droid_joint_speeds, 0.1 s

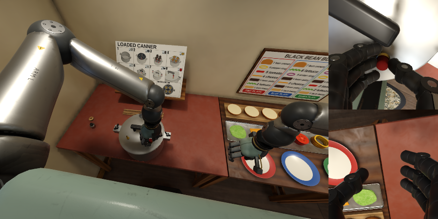R joints 108 64 -127 135 -69 -9 70, 354 -297 1008, 1 1 -100, 6 100 1, 45, tips 0 -30 145, 23 32 147, 0 32 147, -23 33 147. L joints 101 21 -123 122 -66 -2 -58, 379 121 980, -5 10 -99, 42 -90 -11, 13, tips 0 15 144, 23 -11 145, 0 -16 146, -23 -11 145. Torso joints 870. Base. Camera 127 10 1588, 59 10 -80, 16 -99 0

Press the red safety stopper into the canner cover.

[0.00, 0.01, 0.00, 0.01, 0.00, 0.00, 0.00, 0.64, 0.000, 0.000, 0.000, 0.000, 0.000, 0.000, 0.000, 0.000, 0.000, 0.000, 0.000, 0.000, 0.01, 0.00, 0.01, 0.00, -0.01, 0.01, 0.00, 1.00, 0.000, 0.000, 0.000, 0.000, 0.000, 0.000, 0.000, 0.000, 0.000, 0.000, 0.000, 0.000, 0.000, 0.000, 0.000, 0.00]
